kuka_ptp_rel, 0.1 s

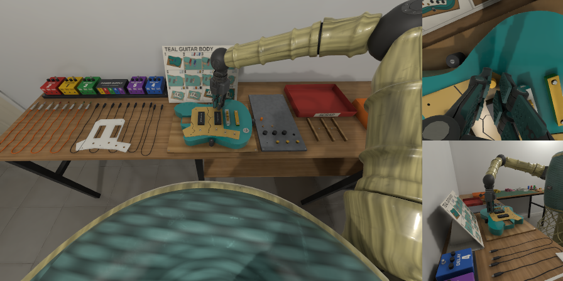R joints 110 19 61 97 -72 -67 100, 735 41 94, 0 0 -100, -50 -86 0, 15. Torso joints 648. Base. Head 7 55. Camera 122 8 635, 57 7 -82, 12 -99 0

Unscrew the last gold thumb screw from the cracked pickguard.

PTP_REL {A1 0.88, A2 -0.40, A3 -1.09, A4 0.18, A5 0.83, A6 0.84, A7 11.13}
